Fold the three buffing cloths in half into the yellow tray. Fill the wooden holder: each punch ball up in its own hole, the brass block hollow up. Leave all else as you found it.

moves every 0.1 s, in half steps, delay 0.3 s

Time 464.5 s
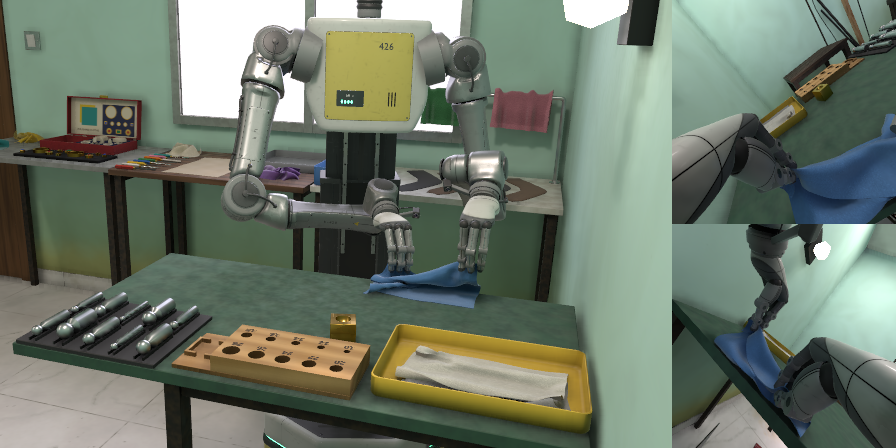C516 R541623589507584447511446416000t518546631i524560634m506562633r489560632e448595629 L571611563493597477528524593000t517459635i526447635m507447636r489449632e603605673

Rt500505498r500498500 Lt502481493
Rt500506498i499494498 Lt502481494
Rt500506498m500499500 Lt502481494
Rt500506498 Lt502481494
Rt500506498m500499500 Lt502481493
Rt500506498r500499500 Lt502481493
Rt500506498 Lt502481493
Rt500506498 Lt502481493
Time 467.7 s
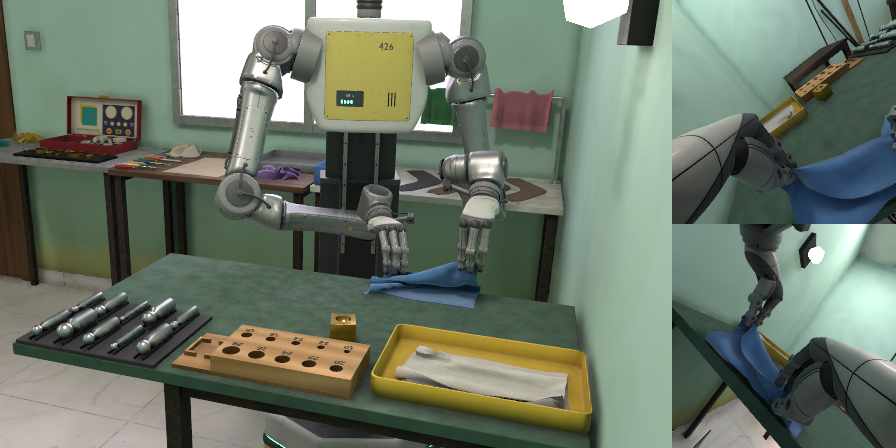C516 R538624587508581442510441420014t516535634i525566635m506566635r489566632e445595629 L571611563493597477528524593000t517459635i526447635m507447636r489449632e603605673

Lt502481494
Lt502481493
R500498502504502501500t500497500i500502500m500503500r500503500 Lt502481493
R505494507516504502500t499494500i500506500m500506500r500507500 Lt502481493
R511490510528504504500t499493500i500507501m500507501r500508500e520502499 Lt502481493
R507490507534506505500e521502497 Lt502481493
R500494500534508503500i500503500m500503500e520504499 Lt502481493
R498498500534510503500t500499500 Lt502481493
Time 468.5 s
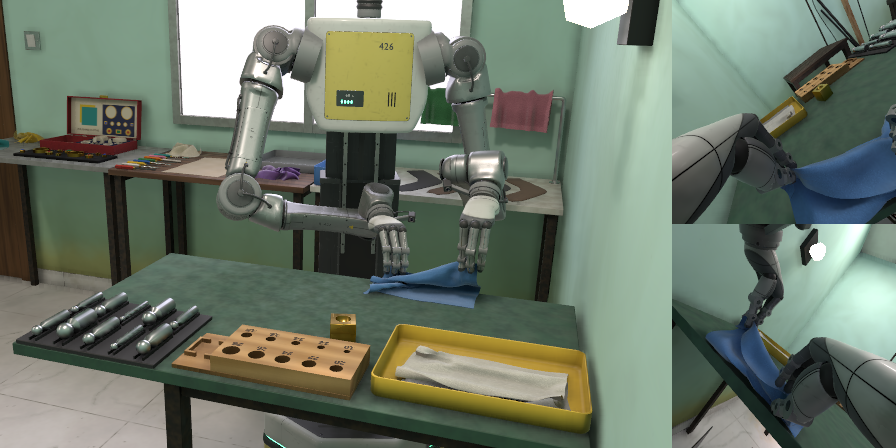C516 R539623587507583445509445417019t516533634i525568635m506568635r489569631e446595630 L571611563493597477528524593000t517459635i526447635m507447636r489449632e603605673

R498500500534510503500t500499500 Lt502481494
R498502500532508502500 Lt502481494
R498506498528506500500e512498498 Lt502481494
R496508497522504501500 Lt502481493
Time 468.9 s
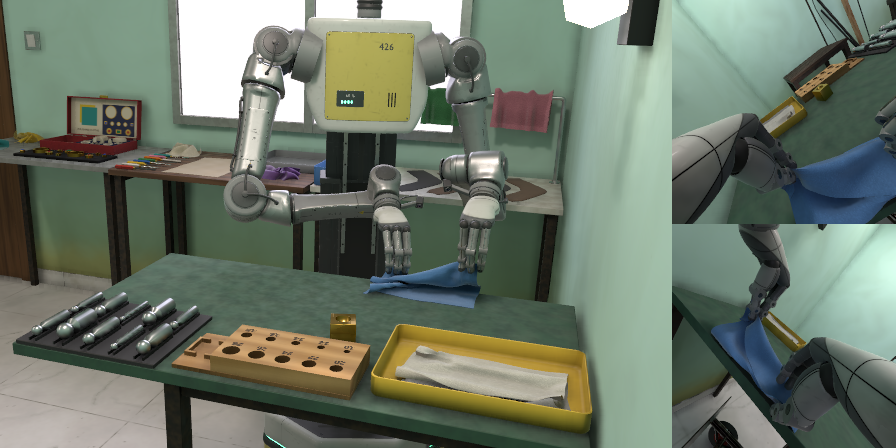C516 R539623588502594467506466406029t515528634i525574635m506574635r489575632e450596630 L571611563493597477528524593000t517459635i526447635m507447636r489449632e603606673

R496506499514504500500 Lt502481493
R498502502 Lt502481493
R500498502502502500500 Lt502481493
Lt502481493
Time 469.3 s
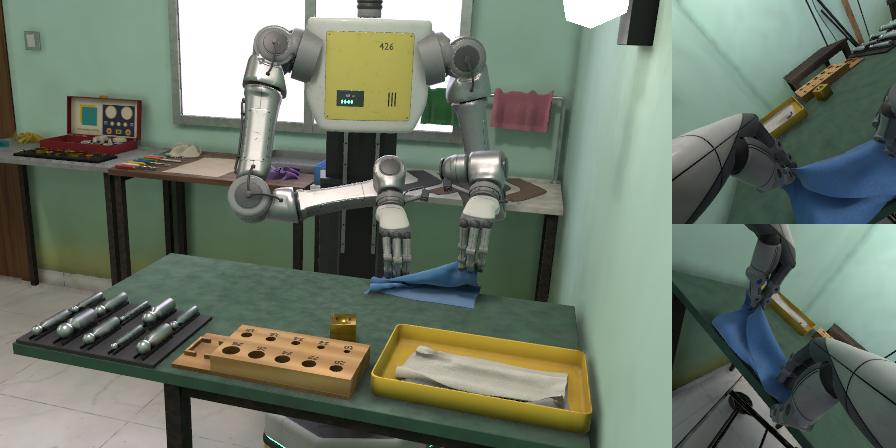C516 R539625588500599486502486401030t515528634i525574635m506574635r489575632e453596630 L571611563493597477528524593000t517459635i526447635m507447636r489449632e603605673

Lt502481493
Lt502481493
Lt502481494
Lt502481494
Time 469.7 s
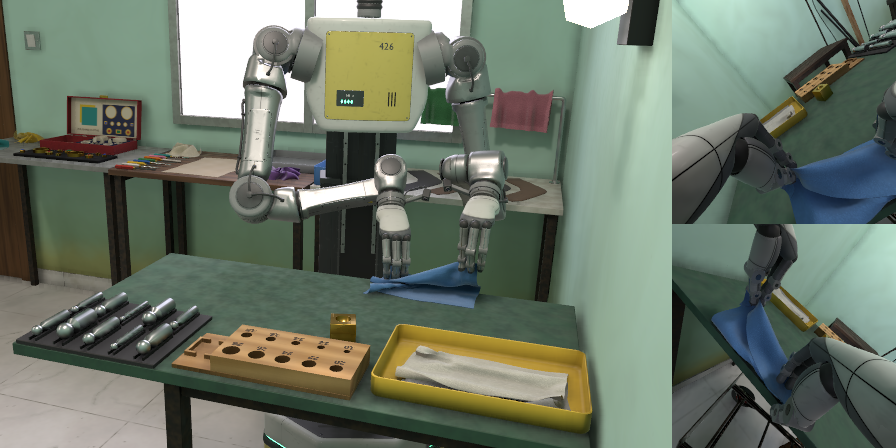C516 R539625589500599490500490401030t515528634i525574635m506574635r489575632e454596630 L571611563493597477528524593000t517459635i526447635m507447636r489449632e603605673

Lt502481494
Lt502481493
Lt502481493
Rt500501500r500499500 Lt502481493
R498502502490500499500t501505500i500497500m500496500r500495500 Lt502481493
R498504502476500499500i500496500m500495500 Lt502481493
R498504502470500500500t501505500i500496500m500495500r500494500 Lt502481493
R499504504470500500500t501504500i500496500m500495500r500494500 Lt502481493
R500504502478500501500t501504500i500496500m500495500r500494500 Lt502481494
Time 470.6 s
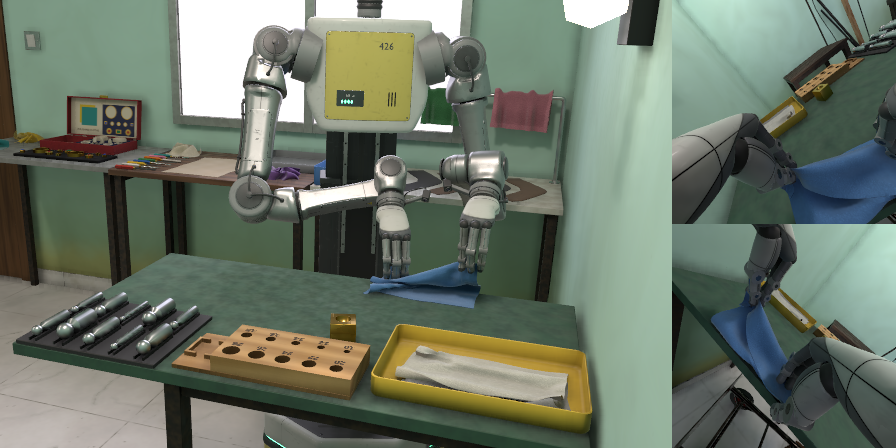C516 R539625588500599485500485401026t515530634i525573635m506572635r489572632e453597631 L571611563493597477528524593000t517459635i526447635m507447636r489449632e603605673

R500500500t501504500i500496500m500495500r500494500 Lt502481494
R501496496502500500500t501504500i500495500m500495500r500494500e499496490 Lt502481494
R499494496510500499500t501504500i500495500m500495500r500494500e500494488 Lt502481493
R499494496514500500500t501504500i500495500m500495500r500494500 Lt502481493
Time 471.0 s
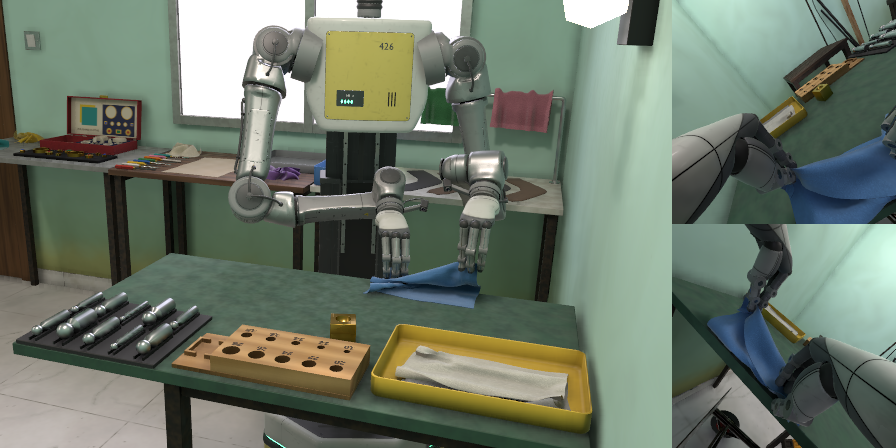C516 R539626588500595468500468405015t516535634i525568635m506566635r489565632e452597632 L571611563493597477528524593000t517459635i526447635m507447636r489449632e603605673

R498494498514500500500t501504500i500495500m500495500r500494500 Lt502481493
R500494498512500500500t501504500i500495500m500495500r500494500 Lt502481493
R500494500508500499500t501504500i500495500m500495500r500495499 Lt502481493
R500496500t501504500i500494500m500495500 Lt502481493
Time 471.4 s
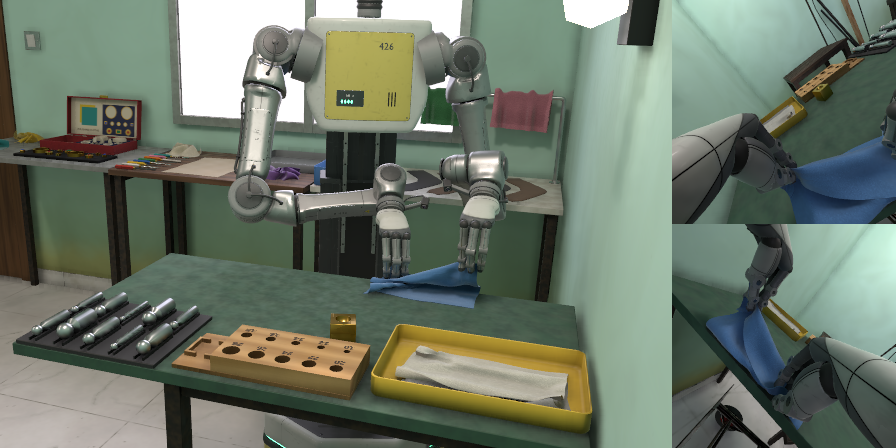C516 R539625587500597474500474403005t517540634i525562635m506560635r489557632e452596631 L571611563493597477528524593000t517459635i526447635m507447636r489449632e603605673

R498496502t501505500i500494500m500494500 Lt502481493
R498494502t501507500i500493499m500495499 Lt502481494
R498494502t501507498i499495498 Lt502481494
R500494500t502515495i498492497m499494497 Lt502481494
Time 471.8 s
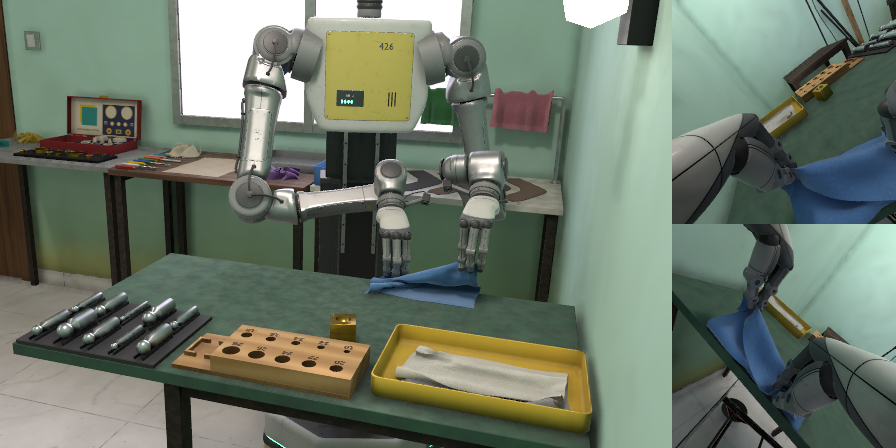C516 R539625587500598479500479402000t517541635i525558636m507555636r489552631e453596630 L571611563493597477528524593000t517459635i526447635m507447636r489449632e603605673

Rt503520493i497490496m499492496 Lt502481493
R500498502t503521493i497489496 Lt502481493
Rt502520493 Lt502481493
Rt502520493 Lt502481493
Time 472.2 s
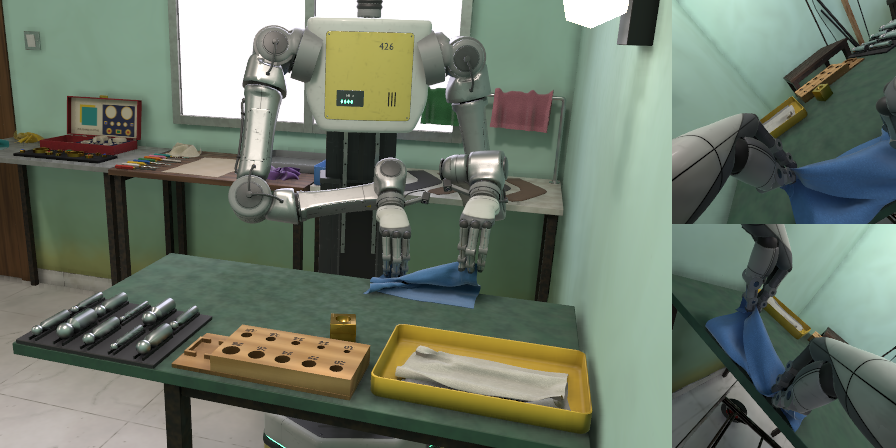C516 R539624587500598479500479402000t517541636i526555636m507554637r489552631e453596630 L571611563493597477528524593000t517459635i526447635m507447636r489449632e603605673

Rt502520493 Lt502481493
Rt502520493 Lt502481493
Rt502520493 Lt502481493
Rt502520493 Lt502481494
Rt502520493 Lt502481494
Rt502520493 Lt502481494
Rt502520493 Lt502481493
Rt502520493 Lt502481493
Rt502520493 Lt502481493
Rt502520493 Lt502481493
R498494500500500498500t502520493 L500496500t502481493
R496486497499502496500t502520493 L502492500t502481493
R497476495499502492500t502520493 L502490498t502481493
R495468493498502488500t502520493 L504486499498498502500t502481494
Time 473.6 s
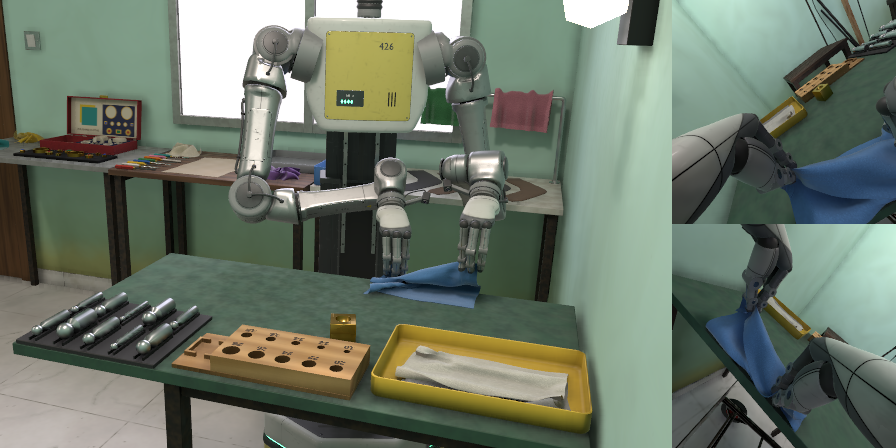C516 R539624587500598479500479402000t517543636i525554636m506554637r489552631e453596630 L571611563493597477528524593000t517459635i526447635m507447636r489449632e603605673

R495460491496502485500t502520493e485494492 L506482497t502481494
R494452487496504483500t502520493e485494490 L509478495498498500500t502481494
R495444481495504479500t502520493e485494492 L509474491498498500500t502481493
R493438479495504477500t502520493e485494492 L512470488498498500500t502481493
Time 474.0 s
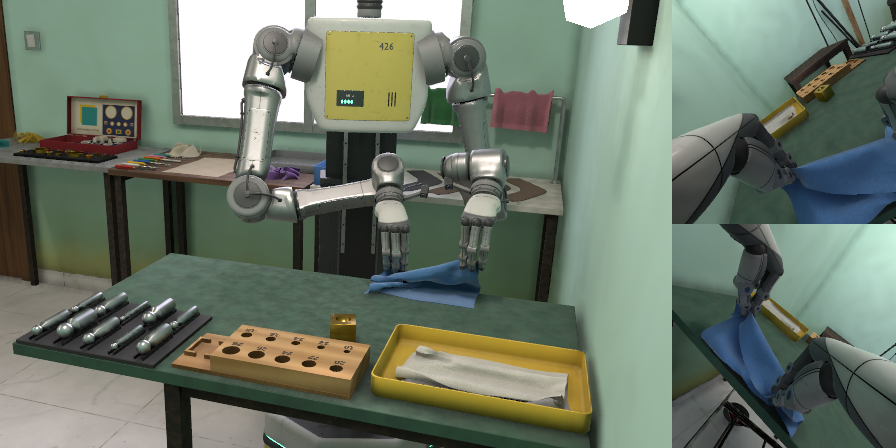C516 R539621586504598479498479402000t517543636i525554636m506554637r489552631e452596630 L572610563493597477528524593000t517459635i526447635m507447636r489449632e604605672

R491432475493504479500t502520493e488492488 L512462486498498500500t502481493
R494428471493504479500t502520493e492490487 L512456484496498501500t502481493
R495426467493504479500t502520493e494488485 L513452482496496501500t502481493
R495426465493506479500t502520493e497488481 L511448477496496501500t502481493
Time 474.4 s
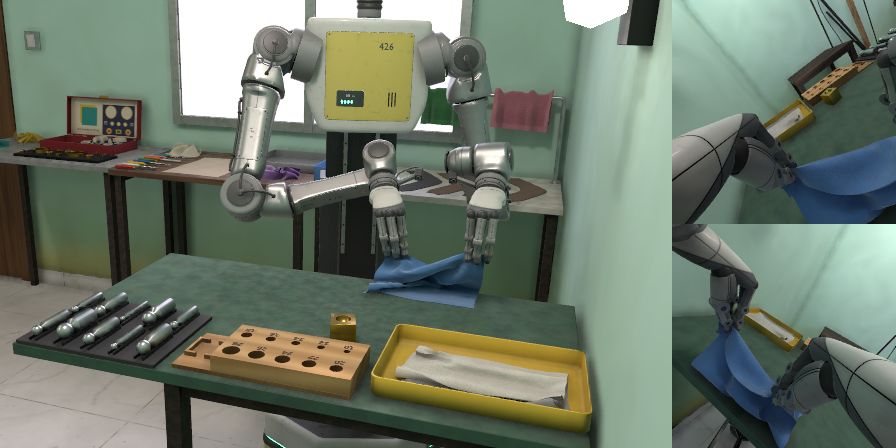C516 R538609582518595475492476403000t517543636i525554636m506554637r489552631e448595628 L574605560493597475527526593000t517459635i526447635m507447636r489449632e605605669

R495428463493504481500t502520493e499486478 L512446473494498501500t502481494
R498430459493504481500t502520493e499486476 L512446471494498501500t502481494
R500432458492502483500t502520493e502482472 L514448470494498501500t502481494
R502436454492502485500t502520493e504480468 L517450466494496501500t502481493
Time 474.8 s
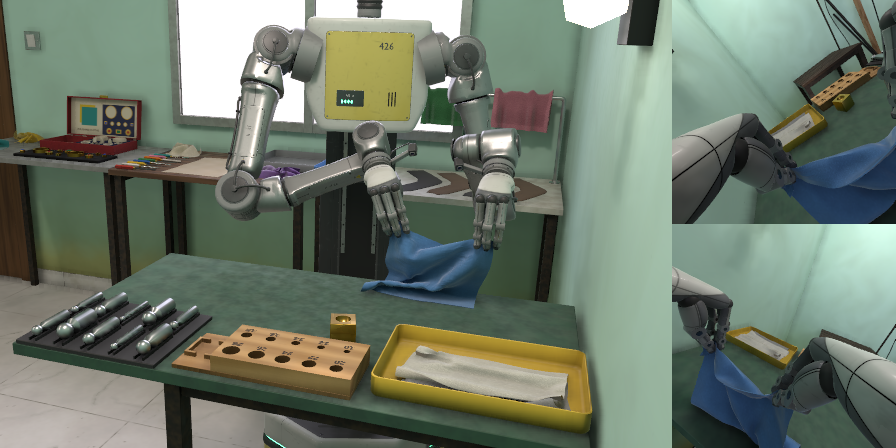C516 R538594575531590470486474405000t517543636i525554636m506554637r489552631e447593625 L577595556492596473524528593000t517459635i526447635m507447636r489449632e607603662

R505438450492502487500t502520493e509478467 L520452460492496501500t502481493
R509442447493502489500t502520493e515476464 L520452456492496501500t502481493
R514444443493502491500t502520493e517474462 L523454453492498501500t502481493
R520448442493502491500t502520493e522472461 L523458449492498501500t502481493
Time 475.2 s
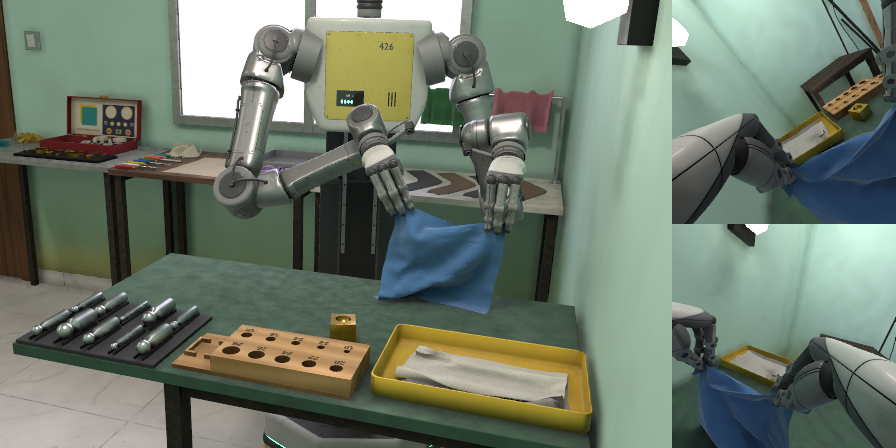C516 R538580565541584466481471406000t517543636i525553636m506554637r489552631e448589620 L580585549492595469523532592000t517459635i526447635m507447636r489449632e609600653

R521454438493502493500t502520493 L526462445490496501500t502481493
R521458436493500495500t502520493 L524466443490496503500t502481494
R519466434493502495500t502520493 L525470439490498503500t502481494
R520472432492502497500t502520493e519470468 L523476437492500501500t502481494
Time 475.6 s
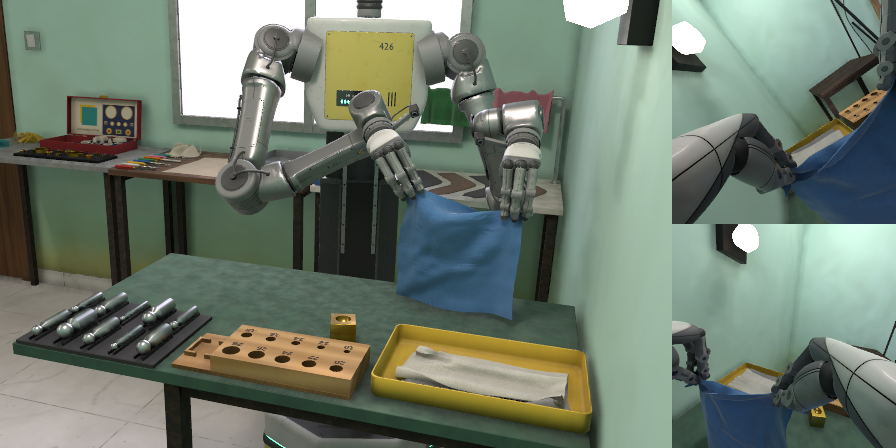C516 R542569553546580462477469408000t517543636i525554636m506554637r489552631e451584612 L585576539492593464521537590000t517459635i526447635m507447636r489449632e611596643

R519478436492502499500t502520493e517470468 L520482440492500501500t502481493
R515482439492502499500t502520493e514474472 L516484444492500501500t502481493
R511488447494502499500t502520493e515480480 L513488449492498501500t502481493
R511490453494502499500t502520493e514480484 L513490453492498501500t502481493
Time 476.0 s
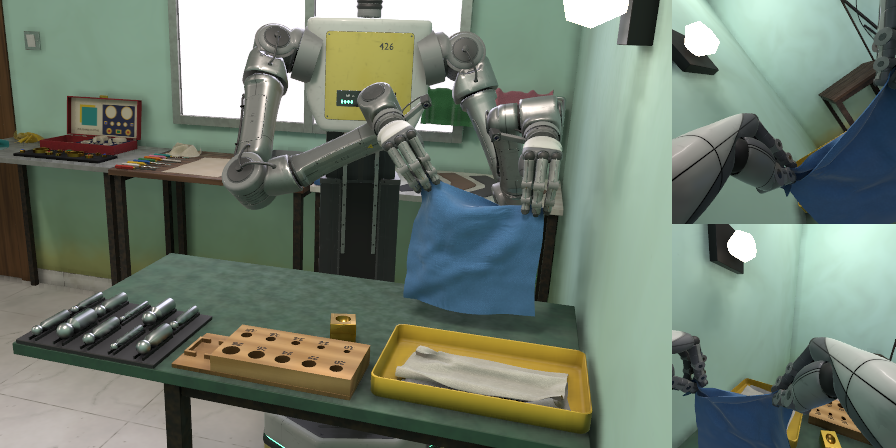C516 R546562539548577458476466409000t517543636i525554636m506554637r489552631e456578605 L590570526491590458519543588000t517459635i526447635m507447636r489449632e613591634

R510492461494502499500t502520493e512484486 L510494461494500501500t502481493
R506494469494502499500t502520493e510488487 L507494467494500501500t502481493
R504498474t502520493e507490491 L506496475t502480494
R503496482496502499500t502520493 L503496482496500499500t502480494
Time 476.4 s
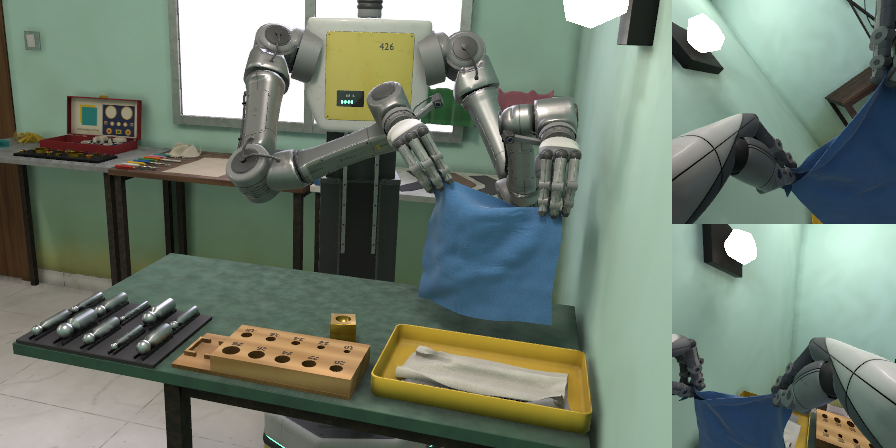C516 R550559527547575455475462411000t517543636i525554636m506554637r489552631e459573600 L593568514490588454518547586000t517459635i526447635m507447636r489449632e613588628

R501498490t502520493 L499496490t502480494
Rt502520493 Lt502481493
Rt502520493 Lt502481493
R497498504500500500500t502520493 Lt502481493
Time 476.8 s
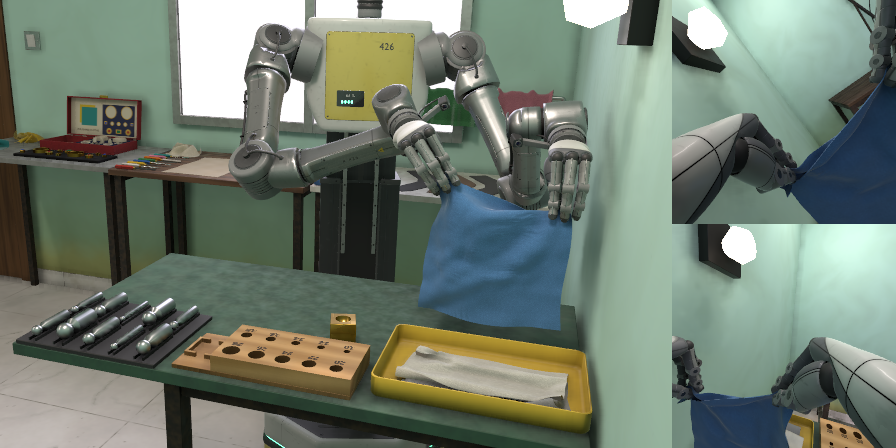C516 R551559520547574452474460412000t517543636i525554636m506554637r489552631e461571598 L595568508489587452518549585000t517459636i526447635m507447636r489449632e613586625

Rt502520493 Lt502481493
Rt502520493 Lt502481493
Rt502520493 Lt502481493
Rt502520493 Lt502481493
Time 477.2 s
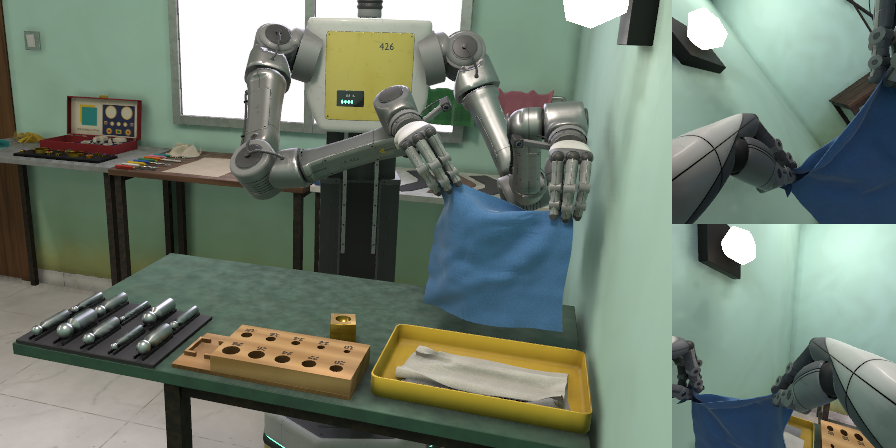C516 R552559520547574451473459413000t517543636i525554636m506554637r489552631e462571598 L595567507490587451518550585000t517459635i526447635m507447636r489449632e613585624

Rt502520493 Lt502481493
Rt502520493 Lt502481493
Rt502520493 Lt502480493
Rt502520493 Lt502480493
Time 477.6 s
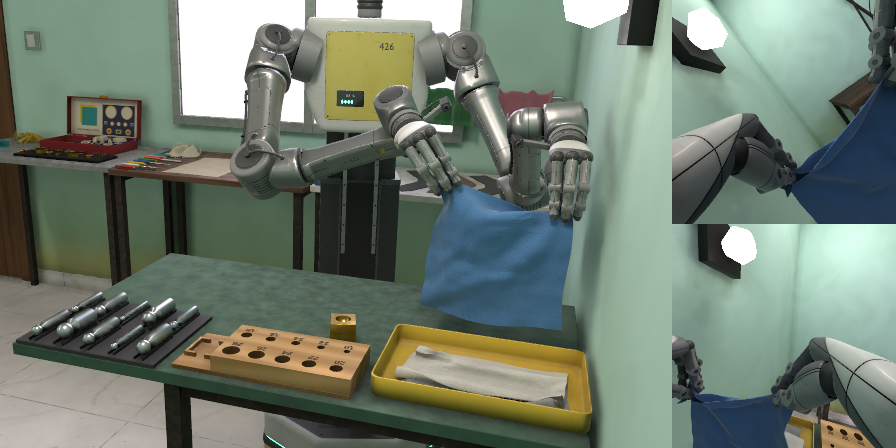C516 R552559520547574452473459413000t517543636i525554636m506554637r489552631e462571598 L595568507490587451518550585000t517459635i526447635m507447636r489449632e613585624

Rt502520493 Lt502480493
Rt502520493 Lt502480493
Rt502520493 Lt502480493
Rt502520493 Lt502480493
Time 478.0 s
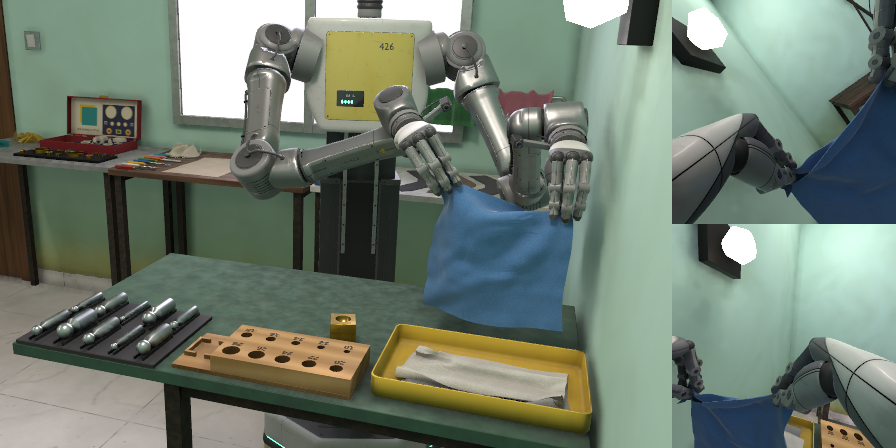C516 R552559520547574452473459413000t517543636i525554636m506554637r489552631e462571598 L595568507490587451518550585000t517459635i526447635m507447636r489449632e613585624

Rt502520493 Lt502480493
Rt502520493 Lt502480493
Rt502520493 Lt502480493
Rt502520493 Lt502480493
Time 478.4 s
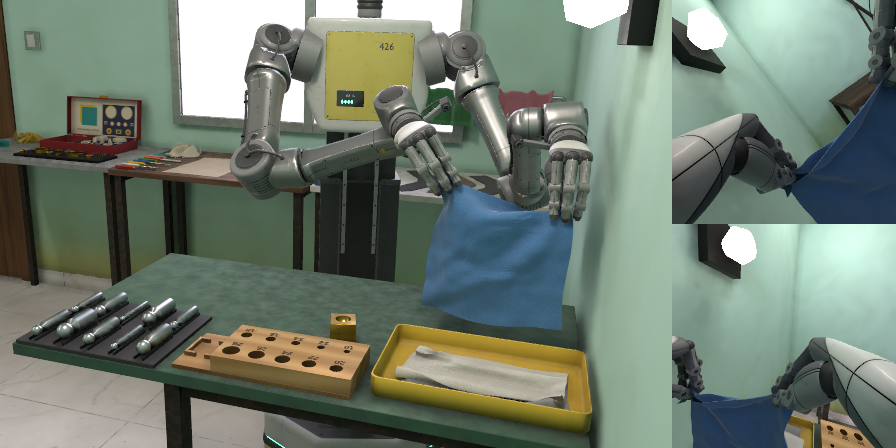C516 R552559520547574452473460413000t517543636i525554636m506554637r489552631e462571598 L595568507490587451518550585000t517459635i526447635m507447636r489449632e613585624

R496498497t502520493 L498496500t502480493
R495498489t502520493 L497498494t502480493
R493496479500498502500t502520493 L494498485t502480493
R490498470t502520493 L493498477t502480493
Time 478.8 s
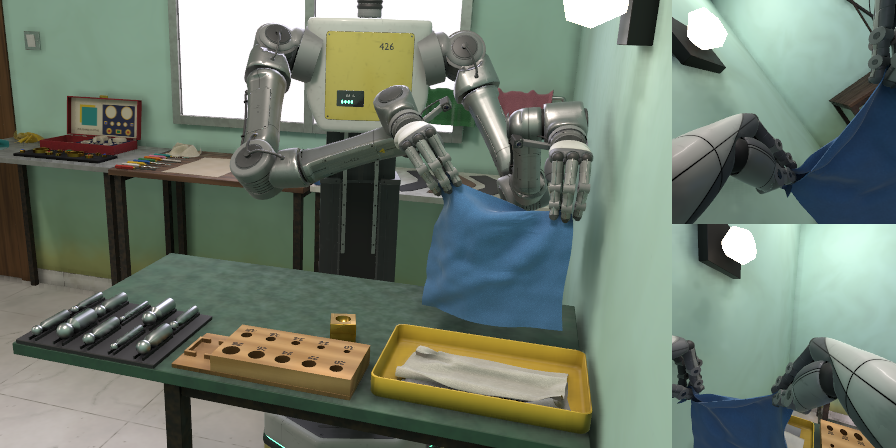C516 R552559520547574452473460413000t517543636i525554636m506554637r489552631e462571598 L595568507490587451518550585000t517459635i526447635m507447636r489449632e613585624

R487498464t502520493 L492498473t502480493
R487498462498500502500t502520493 L490498470t502480493
R489498462t502520493e496480485 L490498470t502480493
R490502468t502520493 L493498475t502480493
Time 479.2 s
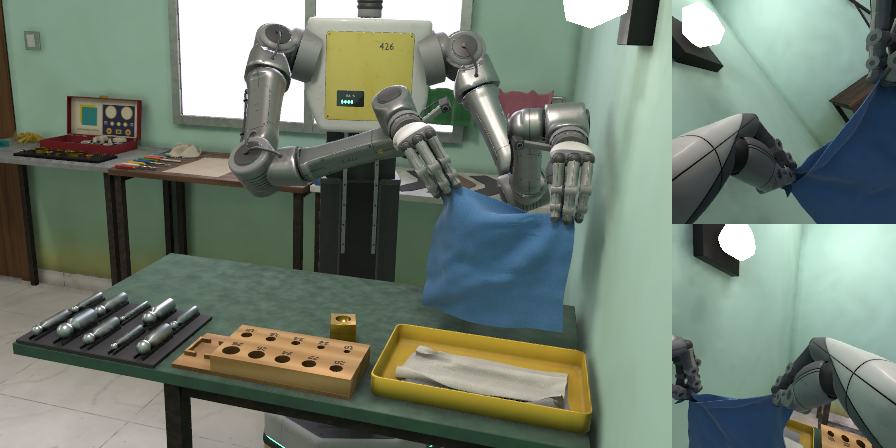C516 R551559516546574452474459412000t517543636i525554636m506554637r489552631e461569597 L594568504490587451518550585000t517459635i526447635m507447636r489449632e612584622

R491502477500500502500t502520493 L495502481t502480493
R492504485t502520493 L494506487t502480493
R493510489t502520493 L495510493t502480493
R495516495500498500500t502520493 L496514497t502480493
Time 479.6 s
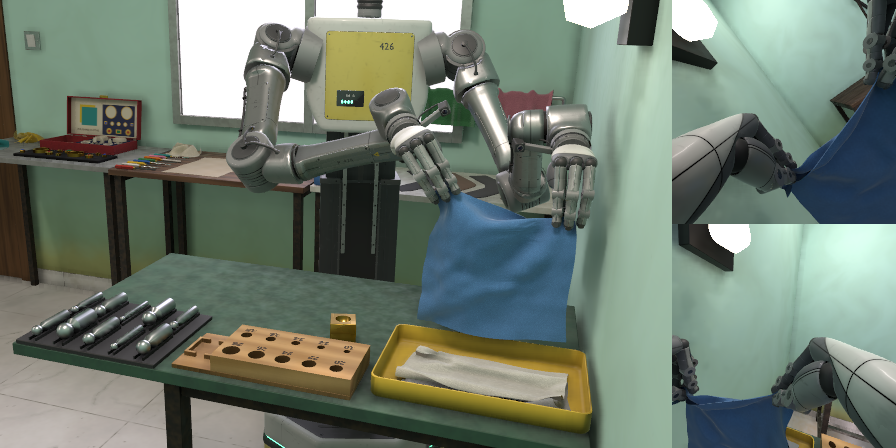C516 R549560507546575452475459412000t517543636i525554636m506554637r489552631e460566594 L593568497490587452518550585000t517459635i526447635m507447636r489449632e611581618

R496518497498498502500t502520493 L496520497t502480493
R496520499t502520493 L496522497t502480493
R498522500t502520493 L498524500t502480493
R498524502500500502500t502520493 L498524502t502480493
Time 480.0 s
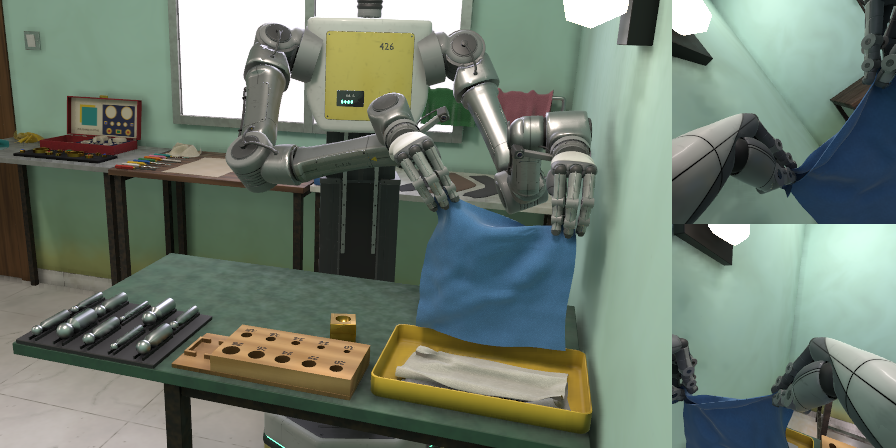C516 R548562505545575452476458412000t517543636i525554636m506554637r489552631e460566594 L592570495490587451518550585000t517459635i526447635m507447636r489449632e610581617

R498524500t502520493 L498524500t502480493
R496522499500498502500t502520493 L496524497t502480493
R496520497t502520493e496500499 L495520491t502480493
R495518493t502520493 L494520487t502480493
